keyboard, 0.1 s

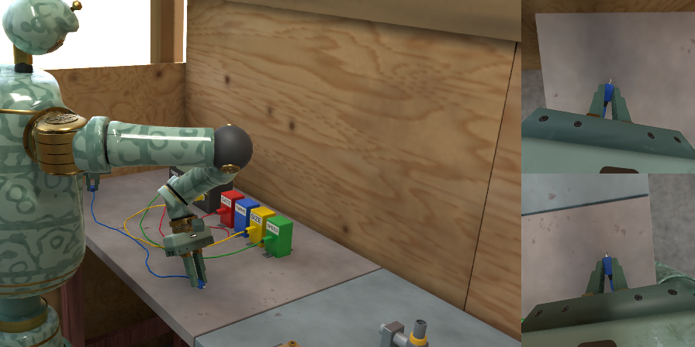R -105 707 1246, 29 91 -30, -72 0 -69, 14. L -509 709 1823, -15 91 39, 94 0 35, 14. Base. Camera 752, 2 33 94, 100 -6 0

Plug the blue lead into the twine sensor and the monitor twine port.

R> r4 w16 q4 x14 L> d10 r4 w1 e3 x14
